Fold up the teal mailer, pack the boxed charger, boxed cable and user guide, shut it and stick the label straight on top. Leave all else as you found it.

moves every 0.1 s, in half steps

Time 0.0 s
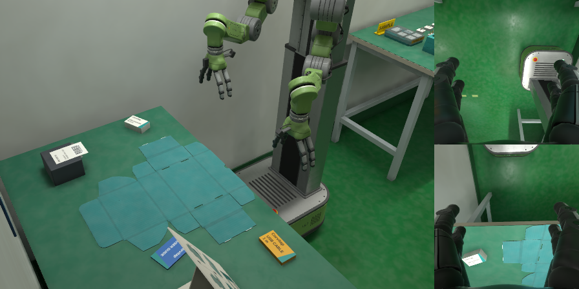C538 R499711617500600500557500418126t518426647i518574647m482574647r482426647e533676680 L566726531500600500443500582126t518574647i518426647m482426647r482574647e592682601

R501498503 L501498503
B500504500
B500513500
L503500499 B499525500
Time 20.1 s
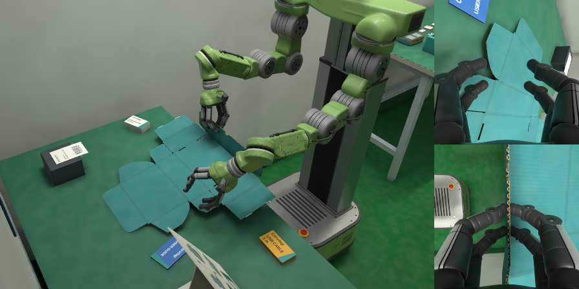C538 R501723564513593466419491442000t518496645i518508645m482507645r482495644e545693634 L485727482428569501435431531055t518535647i518465647m482464647r482536647e585699535

R520466513502500494500 L480546428541466529500
R520466513 L483556446534472525500
R519466515502502497500 L484570473517486514500
R516472513502502497500 L480564501504498505500
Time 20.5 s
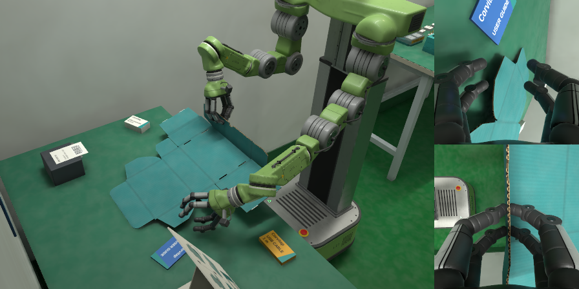C538 R505715566515593467418493443000t518496645i518508645m482507645r482495644e545693634 L481741470417556503444417500055t518535647i518465647m482464647r482536647e584699527

R510486507502500497500 L475536524497506501500
L473510537498508499500
R501498503 L472500539498506499500
L472498539498506499500
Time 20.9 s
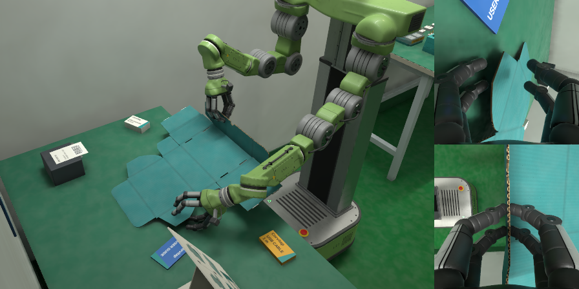C538 R506714567516593468418495443000t518496645i518508645m482507645r482495644e545693633 L474743476417556506444417504055t518535647i518465647m482464647r482536647e580699528

L472500539500508500500
R503512502 L478500533500508500500
R506534506496500502500 L496500521500506500500
R509550508494500506500 L507498514500506500500
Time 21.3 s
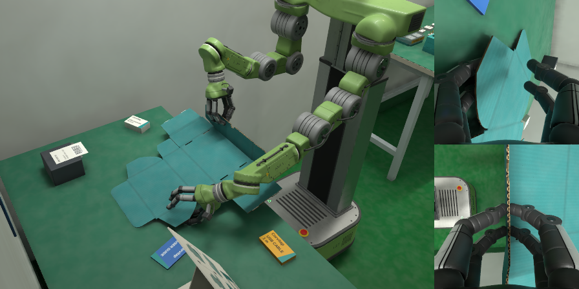C538 R506719567515593467418493443000t518496645i518508645m482507645r482495644e546696634 L471743482418556510444417507054t518535647i518465647m482465647r482536647e578698529

R510556507496500507500 L511498512499506502500
R510556507497500505500 L511498512499506502500
R509558508497500505500 L511498509500506500500
R507558507497500505500t500523486r500532478e523542520 L511500509502506501500
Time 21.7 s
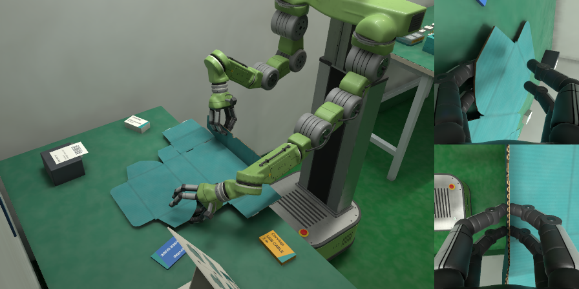C538 R508730568512593465418489443000t518496645i518508645m482507645r482495644e549709637 L473743484418556513445417509054t518535647i518465647m482465647r482536647e579700529

R508558505496500507500 L510500511500506500500
R507544507 L508498510500504500500
R504522505 L506498506i500499500
hold
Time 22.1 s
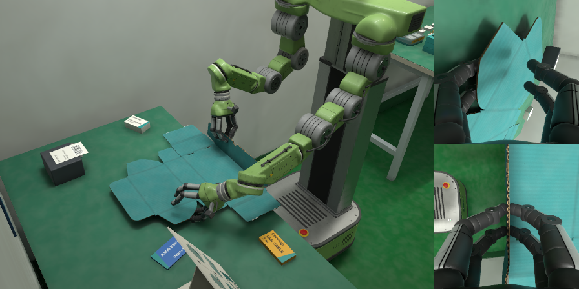C538 R509739569509592463419485444000t518496645i518508645m482507645r482495644e553715640 L474743485419556516445417511054t518535647i518465647m482465647r482536647e580700530

hold
hold
Li500498500m500499499
Lm500498499
R501498503
Lm500498500
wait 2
R502500501499500502500t500513493i500480490m500479489r500519489
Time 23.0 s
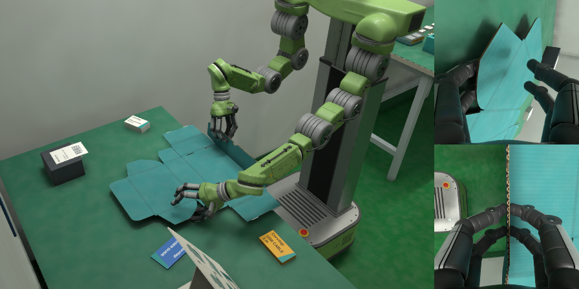C538 R509739569509592463419485444000t518496645i518508645m482507645r482495644e553715640 L474743485419556516445417511055t518535647i518465647m482465646r482536647e580700530

Rt500501499i500498499m500498499r500502499 Lm500498501
Rt500499500i500501500m500501500r500499500
Rt500499500i500501500m500501500r500499500
Rt500499500i500501500m500501500r500499500 L501498503
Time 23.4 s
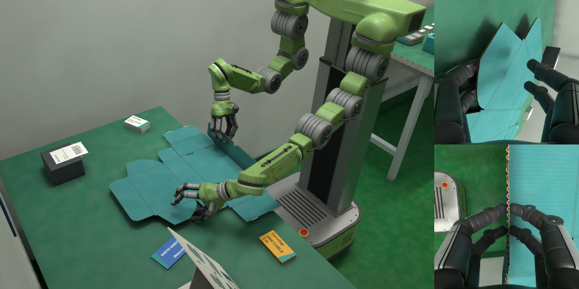C538 R509739569508592462419484444001t518493646i518510645m482510646r482493645e553716641 L474743485419556516445417511055t518535647i518464647m482464647r482536647e580700530

Rt500498500i500502500m500502500r500498500 Lm500499500
Rt500490500i500509500m500509500r500491500
Rt500486500i500513500m500512500r500486501
R501498503t500488501i500509501m500509501
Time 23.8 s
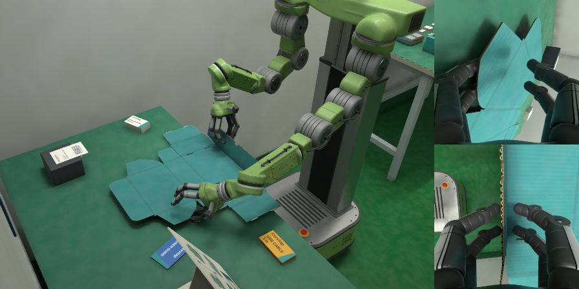C538 R509739569508592462419484444022t518482646i518520645m482518646r482482645e553716641 L474743485419556516445417511055t518535647i518464647m482464647r482536647e580700530

Ri500504501m500505501r500493501
Rr500498501
Rm500501500
R501482503m500501500
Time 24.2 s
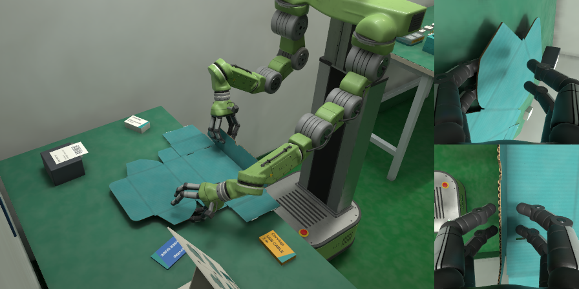C538 R509739569508592462419484444027t518478647i518522646m482521646r482478646e553715641 L474743485419556516445417511055t518535647i518464647m482464647r482536647e580700530

R500446507 Lm500501500
R494426501503500509500
R484436485507500529500
R471460464510500547500
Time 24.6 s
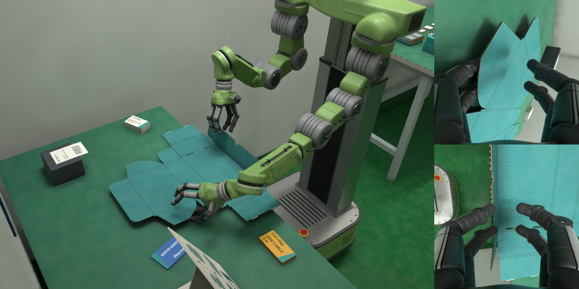C538 R505726567495594465422475443027t518478647i518522646m482522646r482478647e552709638 L474743485419556516445417511055t518535647i518464647m482464647r482536647e580700530

R461484450512502558500
R457508446509502556500
R455536452497502541500
R457558463489500528500
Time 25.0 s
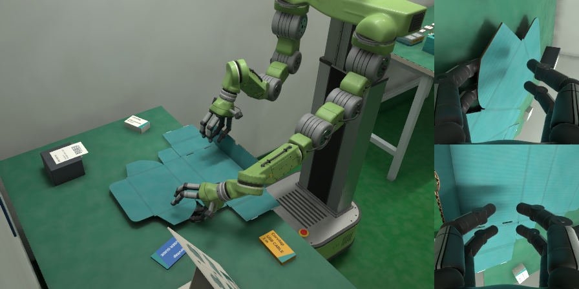C538 R495730556464588469433452443027t518478647i518522646m482522647r482478647e553717629 L474743485419556516445417511055t518535647i518464647m482464647r482536647e580700530

R461570472483500522500 Li500500501
R468568479486500517500
R482558488492500509500
R492548495
